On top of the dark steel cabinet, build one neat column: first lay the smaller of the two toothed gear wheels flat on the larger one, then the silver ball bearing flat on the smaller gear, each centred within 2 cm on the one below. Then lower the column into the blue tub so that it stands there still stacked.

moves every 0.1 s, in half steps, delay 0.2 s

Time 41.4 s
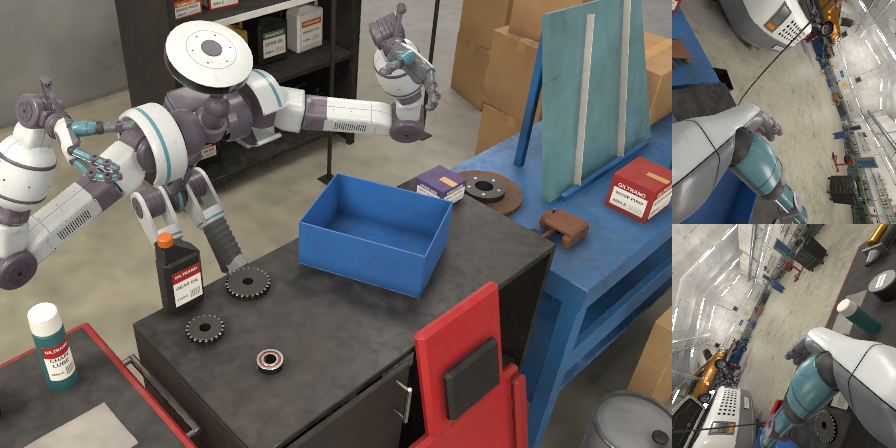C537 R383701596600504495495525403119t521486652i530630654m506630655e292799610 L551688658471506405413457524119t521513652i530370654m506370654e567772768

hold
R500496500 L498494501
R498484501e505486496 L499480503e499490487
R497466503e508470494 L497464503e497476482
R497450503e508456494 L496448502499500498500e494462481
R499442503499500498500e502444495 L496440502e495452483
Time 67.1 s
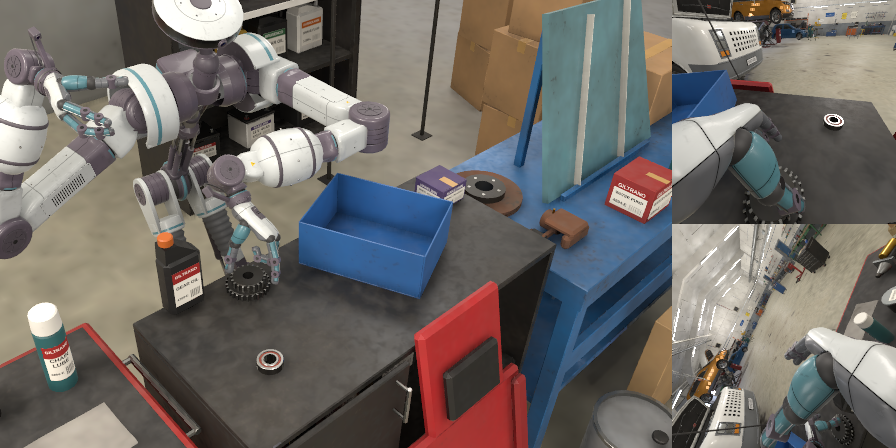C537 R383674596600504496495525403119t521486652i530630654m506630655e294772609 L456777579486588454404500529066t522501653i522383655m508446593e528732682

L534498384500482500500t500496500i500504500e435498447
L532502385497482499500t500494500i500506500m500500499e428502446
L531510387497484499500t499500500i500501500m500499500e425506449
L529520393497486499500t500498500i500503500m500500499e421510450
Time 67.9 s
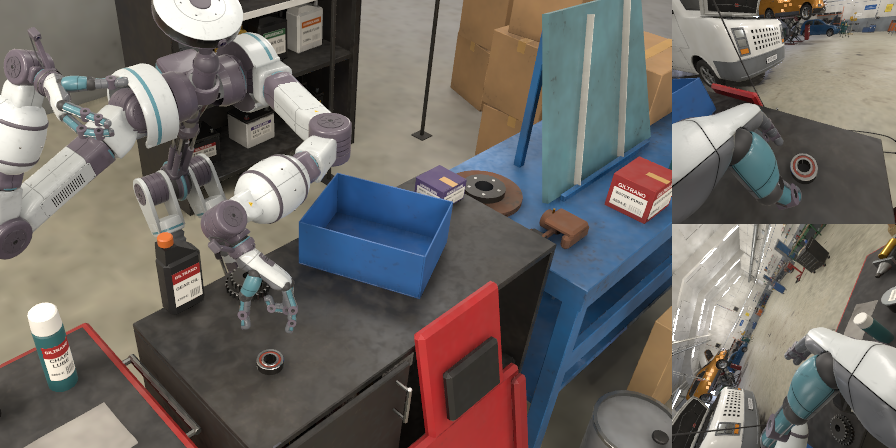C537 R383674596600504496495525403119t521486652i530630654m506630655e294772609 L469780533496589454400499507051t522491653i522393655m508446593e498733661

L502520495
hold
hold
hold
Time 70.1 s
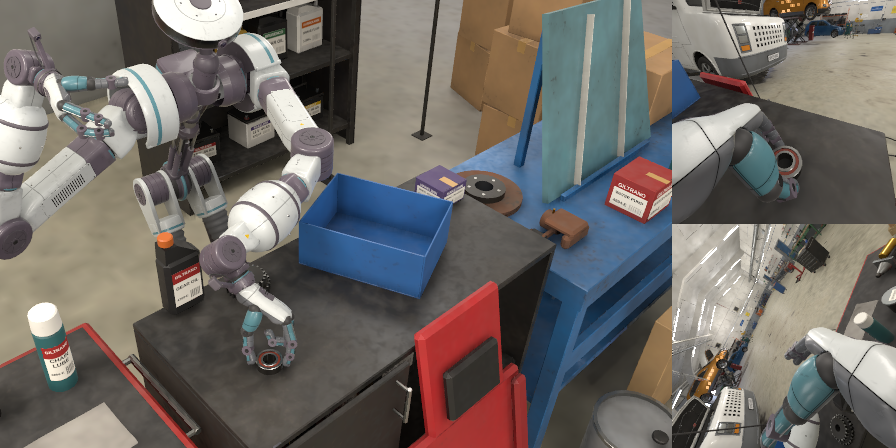C537 R383674596600504496495525403119t521486652i530630654m506630655e294772609 L469793526497588453400500505035t522480653i521403655m508446593e491740658

Lt501482497i503525496
Lt501478496i503526495m500500496
Lt501474495i503526495m500500496
Lm500500496
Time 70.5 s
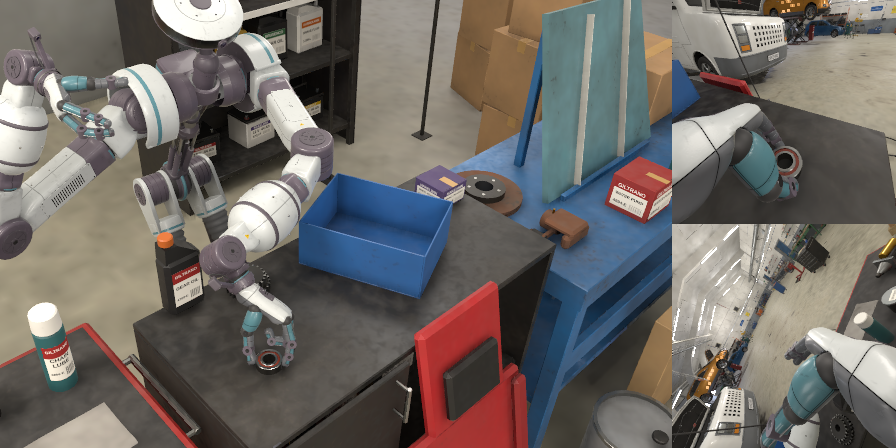C537 R384674596600504496495525403119t521486652i530630654m506630655e294772609 L469793526497588453400500505033t522480653i521406655m508446589e491740658

Lt502474495m500500496
Lm500500496
hold
L500498500m500500496
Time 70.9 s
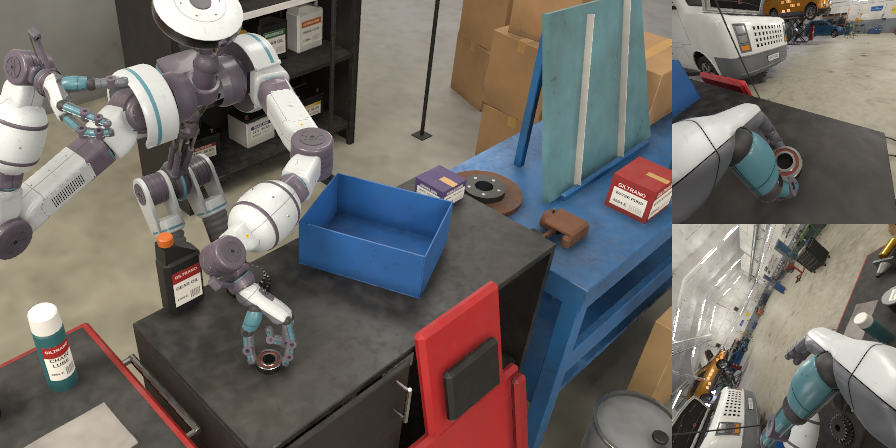C537 R383674596600504496495525403119t521486652i530630654m506630655e294772609 L469793526497588453400500505033t522479653i521406655m509445585e491740658

L500486500
L499470503m500499497
L495452519500504500500
L489442541500510500500
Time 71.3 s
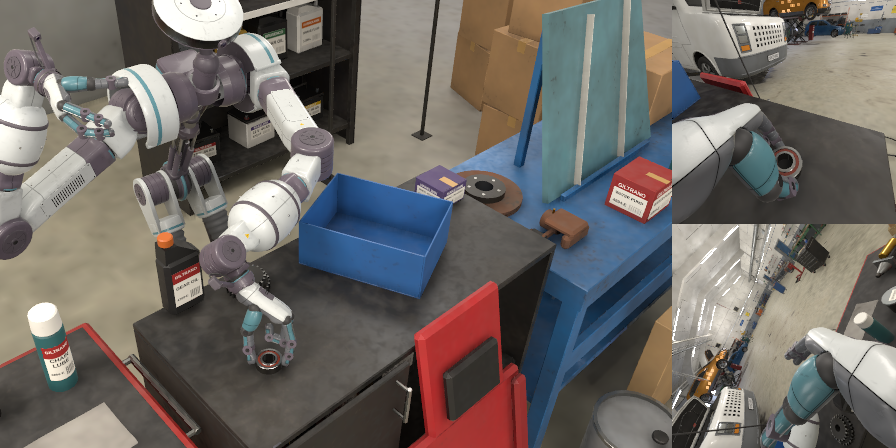C537 R383674596600504496495525403119t521486652i530630654m506630655e294772609 L469791525497588453400500505033t522479653i521406655m509445580e491739658

L485444569500516500500e579466539
L480450588500522500500e592468549
L476466603502526499500e595476558
L474474608503528501500e593486561
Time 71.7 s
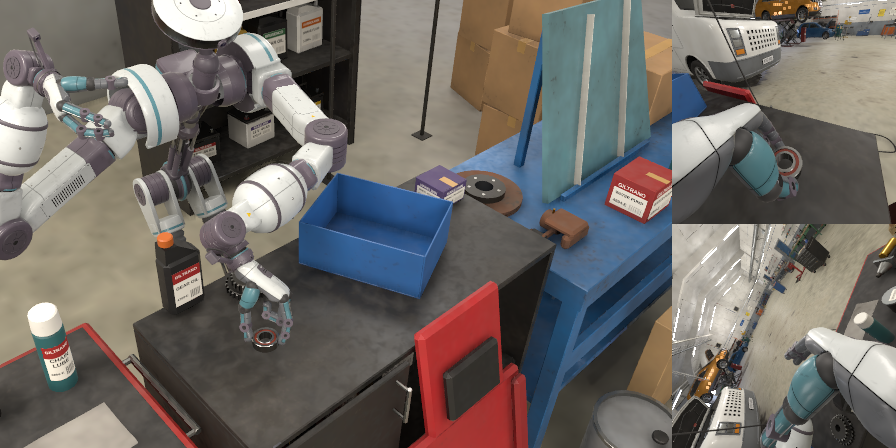C537 R383674596600504496495525403119t521486652i530630654m506630655e295772609 L466781537494588453401501515034t522479653i521406655m509444579e505733664

L472480609503528501500e584490562
L472486611503528501500e578494563
L472490611503528501500e571494562
L472494611503528501500e567496561
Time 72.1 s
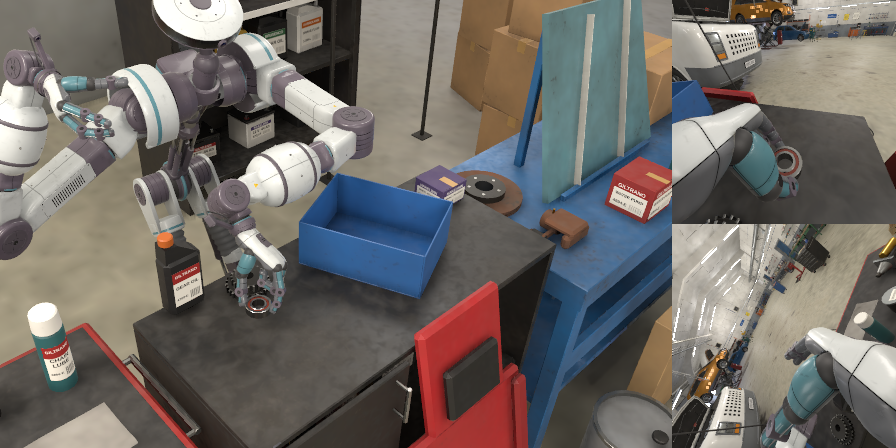C537 R383674596600504496495525403119t521486652i530630654m506630655e295772609 L460776559485588455406501533034t522479653i521406655m509444579e522731676

L473498607503526501500e559498558
L473500602503524501500e551500555
L478508587503520501500e538504545
L482516570503516501500e531510537
